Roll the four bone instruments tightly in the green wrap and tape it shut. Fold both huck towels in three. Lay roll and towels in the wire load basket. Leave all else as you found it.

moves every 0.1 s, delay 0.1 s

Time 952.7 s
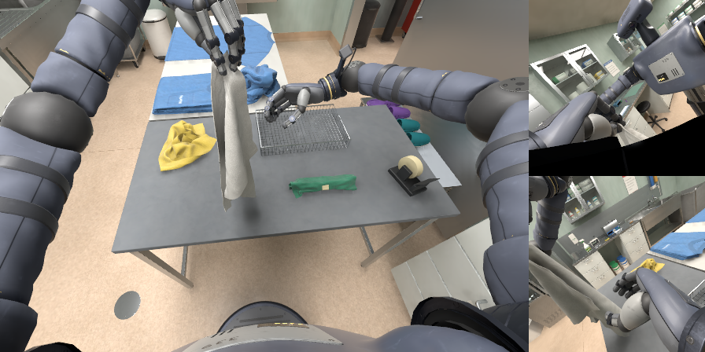C554 R508592367444542429421500562040t515519624i521574625m504574625r487575621l472577609e590550321 L483544343541583461440556557000t511456624i522451625m503448626r487453622l473451610e423552314 E494554

hold
hold
hold
hold
hold
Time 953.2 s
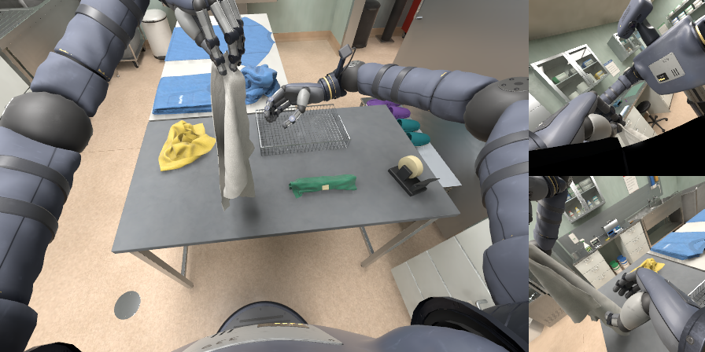C554 R508592367444542429421500562040t515519624i521574625m504574625r487575621l472577609e590550321 L483544343541583461440556557000t511456624i522451625m503448626r487453622l473451610e423552314 E494554

hold
hold
hold
hold
hold
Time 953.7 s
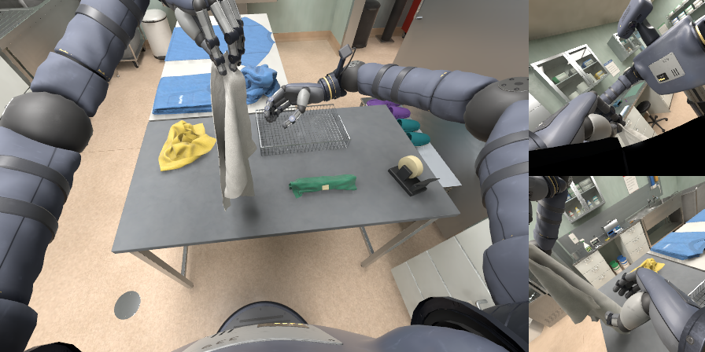C554 R508592367444542429421500562040t515519624i521574625m504574625r487575621l472577609e590550321 L483544343541583461440556557000t511456624i522451625m503448626r487453622l473451610e423552314 E494554

hold
hold
hold
hold
hold
hold
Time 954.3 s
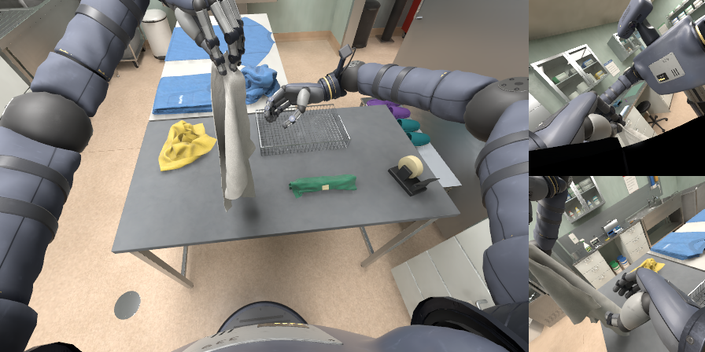C554 R508592367444542429421500562040t515519624i521574625m504574625r487575621l472577609e590550321 L483544343541583461440556557000t511456624i522451625m503448626r487453622l473451610e423552314 E494554

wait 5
Ri500499500m500499500l500499500
R498500498t500504500i500495500m500495500r500495500l500495500
R496501496m500495500
R495503494t500504500i500495500m500495500l500495500
R494504493500499499500t500503500i500495500m500495500r500496500l500495500
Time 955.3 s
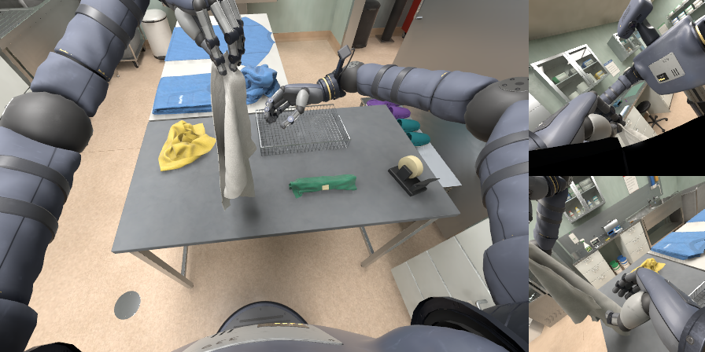C554 R508592366444542429421500562033t515522624i521570625m504571625r488571621l472573609e590550321 L483544343541583461440556557000t511456624i522451625m503448626r487453622l473451610e423552314 E494554

R492504492t500503500r500496500
R491503492500499500500t500503500
R492504492500498500500t500504500
R492504493t500504499i500497499m500498499
R492504492500499500500t500502500i501500500m501500500
